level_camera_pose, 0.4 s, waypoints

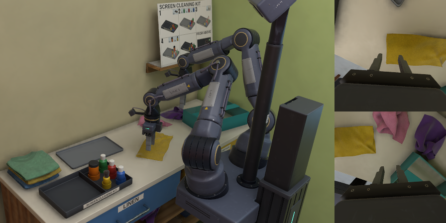R 124 702 1637, 0 100 0, 24 0 97, 34. L -20 790 1370, 0 100 -1, 25 1 97, 46. Base. Camera 854, 3 41 91, 100 -7 0
R531675659500600500524500597034 L495697593500600499525501597046 B500500500

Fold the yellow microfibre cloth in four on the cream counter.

L496710593501600503522497598040
